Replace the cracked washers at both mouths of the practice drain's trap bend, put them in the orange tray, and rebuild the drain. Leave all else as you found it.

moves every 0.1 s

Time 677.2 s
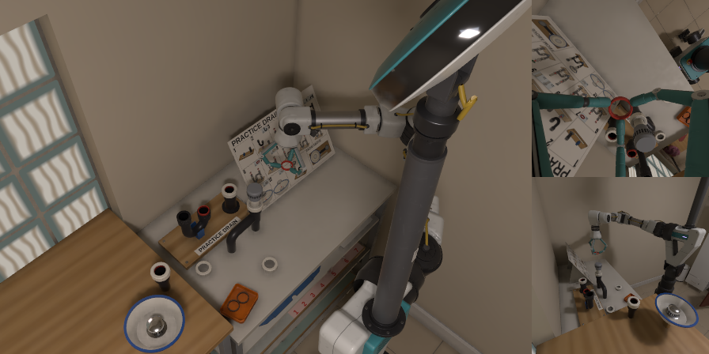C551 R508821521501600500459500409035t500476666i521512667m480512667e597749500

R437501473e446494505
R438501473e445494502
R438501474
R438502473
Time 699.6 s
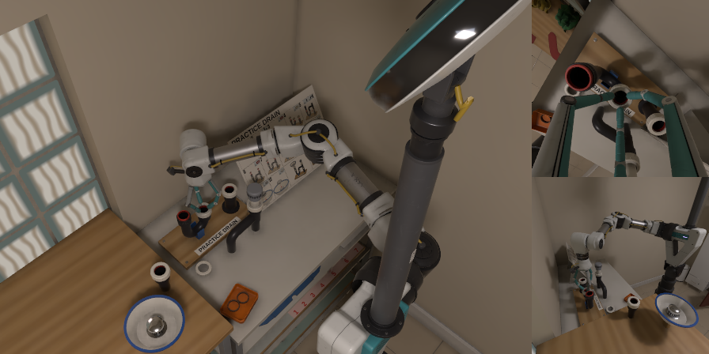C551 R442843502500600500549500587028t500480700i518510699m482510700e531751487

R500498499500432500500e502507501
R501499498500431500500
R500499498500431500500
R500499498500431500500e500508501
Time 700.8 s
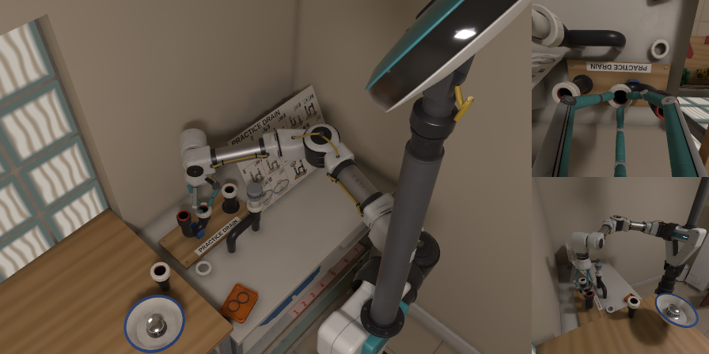C551 R442843502500600499409500459027t500480700i517510700m482510700e533757489

R500499498501431500500e499506500
R500499498500431500500
R500498499500431500500e497502499
R501499499500431500500
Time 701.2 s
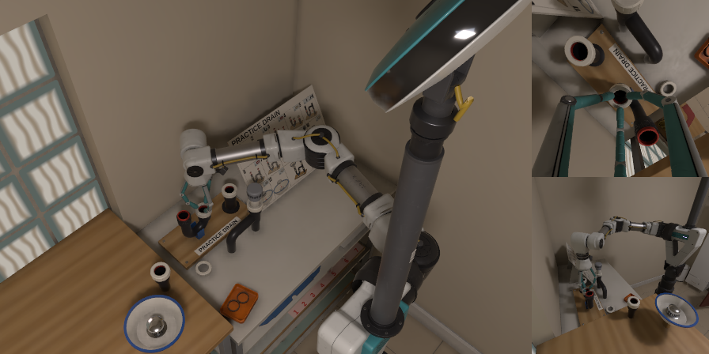C551 R442843502500600499469499405027t500480700i517510700m482510700e533758489

R501499499501430500500
R501499498501430500500e498505500
R500499498500431500500
R500498498500431500500
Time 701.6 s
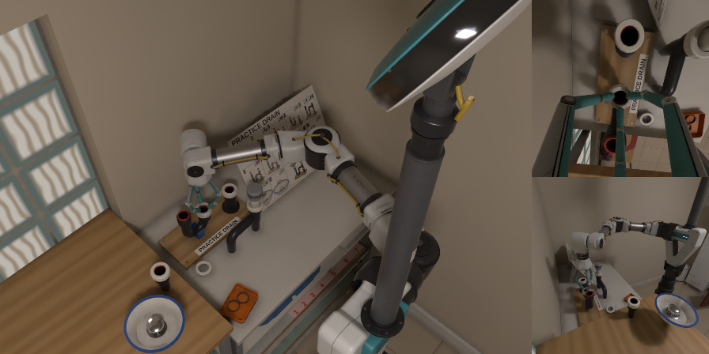C551 R442843502500600500550500413027t500480700i517510700m482510700e533759489

R500499498500431500500e498505500
R500499499500435500500
R500498499500454500500
R500498498500476500500
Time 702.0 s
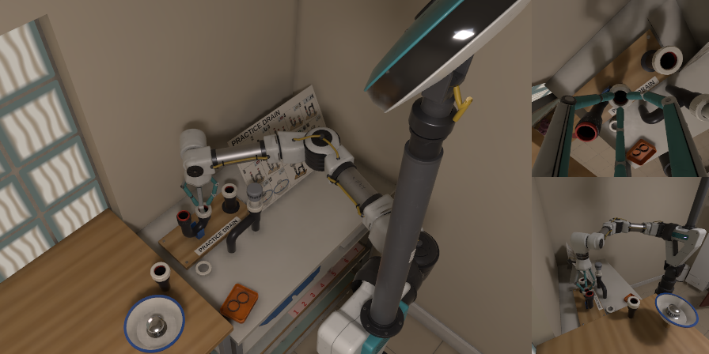C551 R442843502500600499594500465027t500480700i517510700m482510700e533761490

hold
hold
R500499499
R500500499
R500504499
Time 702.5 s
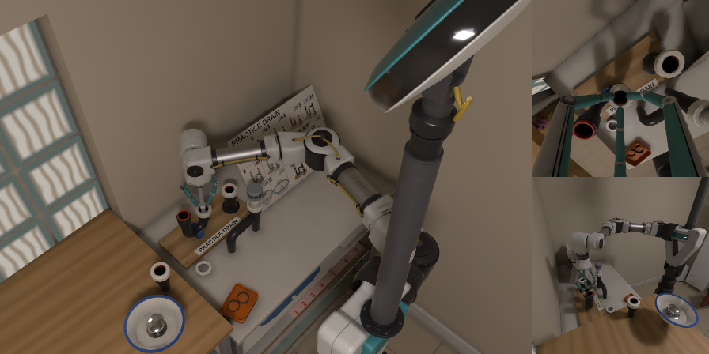C551 R442843502500600499595500468027t500480700i517510700m482510700e533761490

R500509498
R500509498
R500505498501504500500
R500505499500523500500e499501499
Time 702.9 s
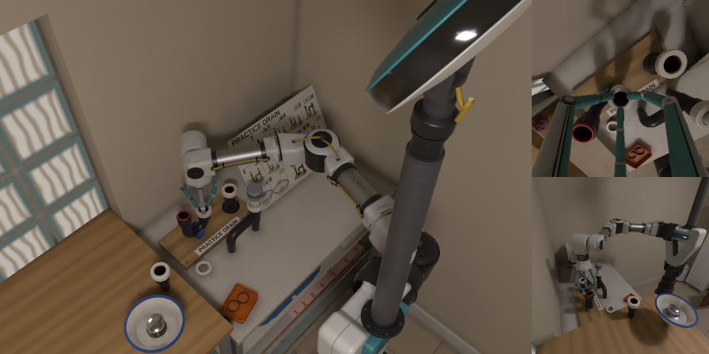C551 R442845502500600500594500467027t500480700i518510699m483510699e533762490

R500505499500545500500e499499499
R501505499500561500500i499499500e499500499
R501505499500568500500e498500499
R501505499500570500500e498500499
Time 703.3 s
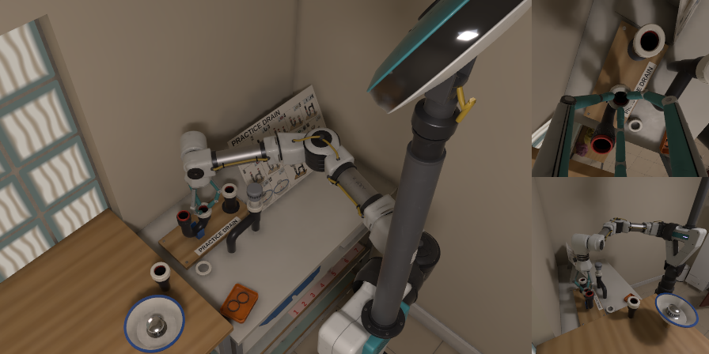C551 R442845502500600500558500419027t500480699i518510699m483510699e533761489

R501505499499570500500e499502500
R501505499499570500500e499502500
R501505498499570500500t500501500i498500501m499499501e499502500
R501505498500570500500e498502500
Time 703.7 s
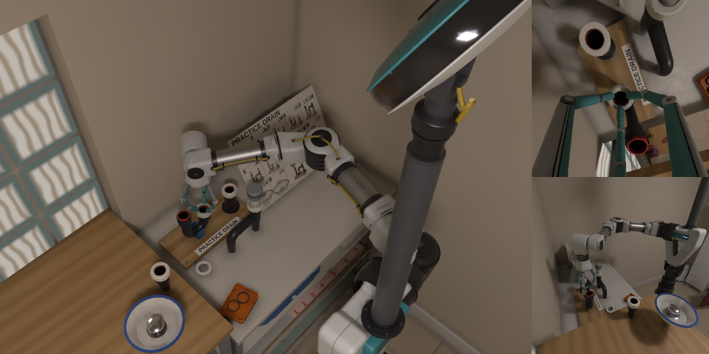C551 R442845503500600500478500402027t500480699i518510699m483510699e532760489

R501505498500570500500e497499499
R500505498500570500500
R500505498499570500500
R501505498499570500500i498501501e498502500
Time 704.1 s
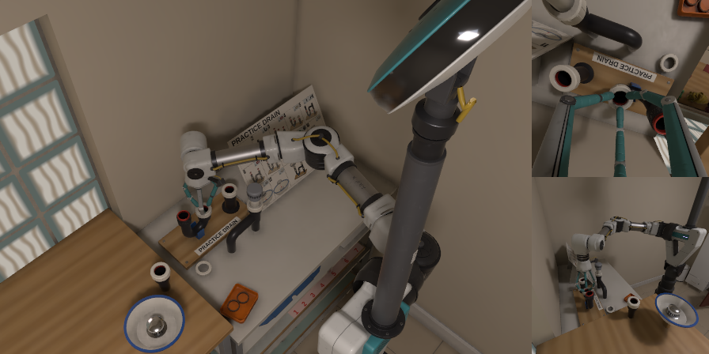C551 R442845502500600500413500450027t500479700i517509699m483509700e532759489

R501505498500570500500m500501501e497499499
R501505498500570500500t500502500i499502501e497497499
R501505498500570500500
R501505499500570500500
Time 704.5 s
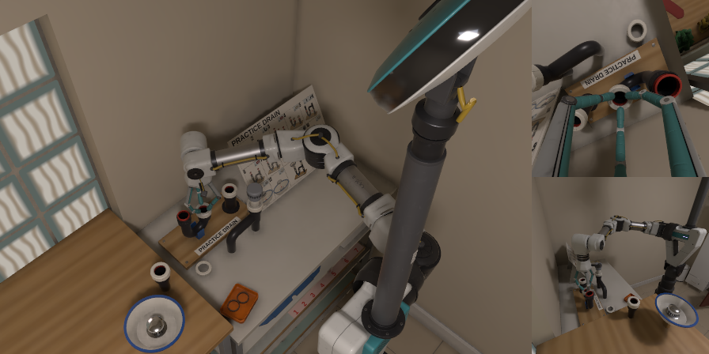C551 R442845502500600500405499531025t500481700i516508700m483510700e532757489

R501505499499570500500t500499500i500504500e497499499
R501505499499570500500m499500500
R501505498499570500500
R501505498500570500500m499499500e497500499
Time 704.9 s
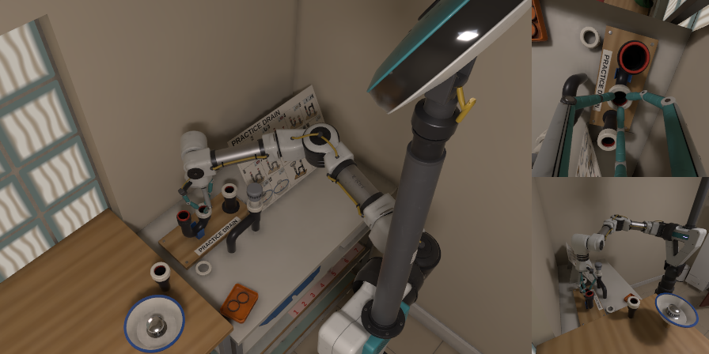C551 R442845503499600500459500591025t500481699i516510699m483511699e532756489

R500504498500570500500i501502501e497497498
R500504498500570500500i502502501e497497498
R500504498499570500500t500498501e497498498
R500504498499570500500e498498498
